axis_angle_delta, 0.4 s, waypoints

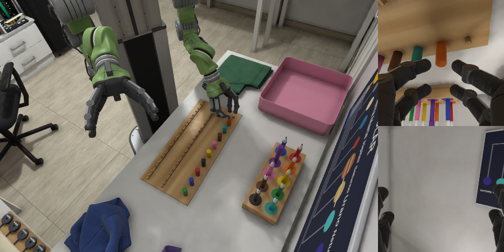R 534 -192 1185, 97 -11 -21, 9 99 -10, 126, tips 18 -74 147, 18 74 147, -18 74 147, -18 -74 147. L 394 194 837, 57 14 -81, -24 97 0, 25, tips 18 20 146, 18 -20 147, -18 -20 147, -18 20 147. Base. Camera 942 -183 1634, -57 21 -80, 43 90 -7

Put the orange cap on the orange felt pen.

right position: 0.0 0.0 0.0; ring: 0.0 0.0 0.0
left position: 1.9 0.5 -2.0; thumb: 0.0 0.0 0.1; index: 0.0 0.0 0.0; middle: 0.0 0.0 0.0; ring: 0.0 0.0 0.0
base: 0.0 0.0 0.0
